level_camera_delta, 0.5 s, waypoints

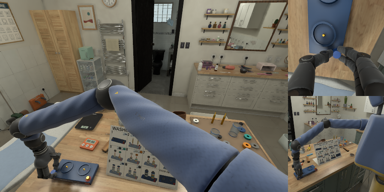R -523 763 429, -1 100 -1, -5 -1 -100, 12, tips 0 -19 176, 15 13 177, -15 18 178. Base. Camera 816, 0 51 86, 100 0 0

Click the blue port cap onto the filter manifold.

R500487498501500500488t500528486i500480491m500477490 B500500500
